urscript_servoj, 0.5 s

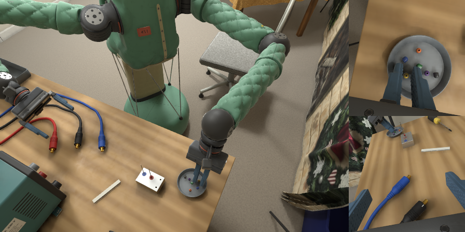R joints 55 118 -60 132 -28 22 -53, 533 -514 131, 73 54 -42, 57 -82 -8, 110. L joints 88 14 -82 81 -98 70 10, 895 -182 23, 25 -38 -89, -84 -54 0, 14. Torso joints 444. Camera 1109 -354 704, -56 26 -79, 46 89 -4
servoj([0.9592, 2.0596, -1.0460, 2.3100, -0.4845, 0.3858, -0.9294]) # right
rq_move(0) # right
servoj([1.5317, 0.2499, -1.4332, 1.4131, -1.7108, 1.2202, 0.1688]) # left
rq_move(223) # left
set_torso([0.444])

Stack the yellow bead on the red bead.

servoj([0.9598, 2.0591, -1.0480, 2.3101, -0.4845, 0.3849, -0.9304]) # right
servoj([1.5290, 0.2502, -1.4346, 1.4153, -1.7137, 1.2192, 0.1708]) # left
rq_move(230) # left
